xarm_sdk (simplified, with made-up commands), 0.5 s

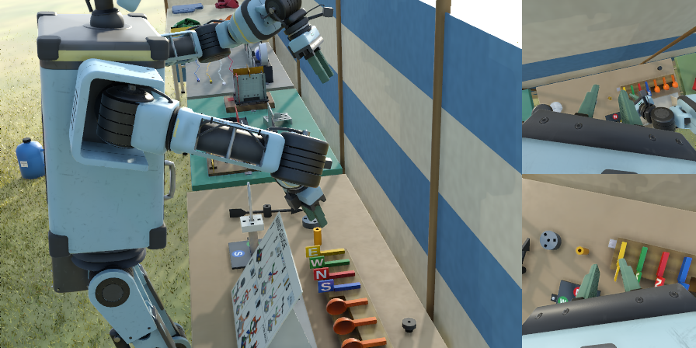R 449 -52 843, 38 11 -92, 27 -96 0, 36. L 539 73 1174, 40 -30 -87, -59 -81 1, 36. Base. Camera -75 -1459 1644, 24 88 -41, 95 -30 -7
right.set_servo_cartesian([449.4, -51.7, 843.4, 180.0, -23.4, 15.5])
right.set_gripper_position(277)
left.set_servo_cartesian([538.8, 73.5, 1174.1, 179.4, -29.7, -35.6])
left.set_gripper_position(278)
base.move(0.0, 0.0, 0.0)

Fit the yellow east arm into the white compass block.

right.set_servo_cartesian([495.8, -74.7, 821.7, 179.9, -21.2, -4.9])
left.set_servo_cartesian([539.0, 73.7, 1174.0, 179.3, -29.7, -35.6])
